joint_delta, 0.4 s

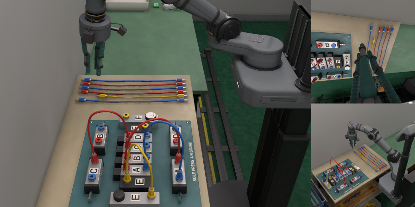R joints 23 -45 46 47 -37 100 -56, 667 91 197, 11 -8 -99, 74 -66 14, 28. Torso joints 862. Base. Camera 453 1197 853, 0 -81 -59, -100 0 1

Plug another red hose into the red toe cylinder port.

R434675546408504614580500 B500500500
